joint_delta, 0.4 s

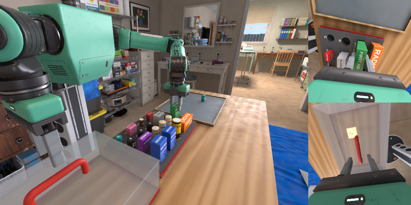R joints 85 97 -87 131 -91 88 -42, 364 -461 409, 0 1 -100, -97 25 0, 46. L joints 82 26 -98 105 80 -81 -25, 520 52 298, 0 0 -100, 97 -25 0, 28. Torso joints 667. Camera 627 -613 608, -29 88 -39, 95 31 -1

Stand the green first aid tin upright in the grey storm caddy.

L494497495495493502503495
